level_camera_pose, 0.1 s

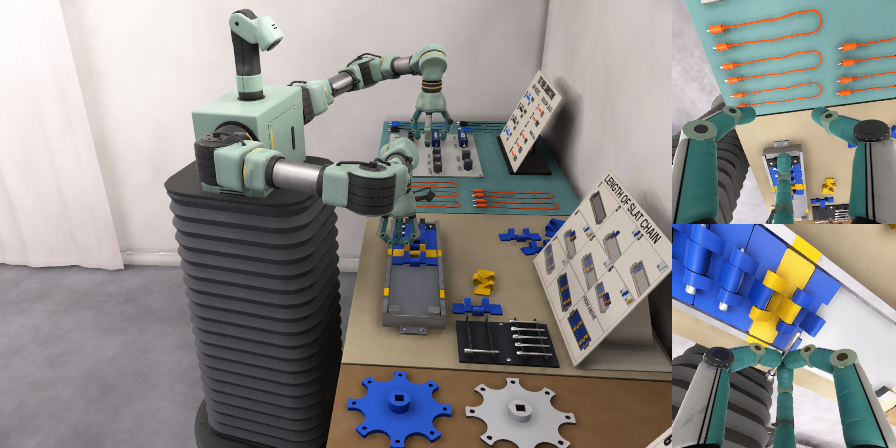R 133 727 1302, 0 100 0, -13 0 -99, 3, tips 0 -11 133, 7 5 133, -7 5 133. L 269 592 1726, 0 100 0, 97 0 25, 71, tips 0 44 146, 38 -22 146, -37 -21 146. Base. Camera 807, -2 45 89, 100 4 0
R533682575500600500487500401003t500500500i500500500m500500500 L567648681500600500597500525071t500500500i500500500m500500500 B500500500

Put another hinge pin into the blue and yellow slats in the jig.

R528688587500600500488500401000t500504498i496497496m504496496 L567648682499600500597500525072
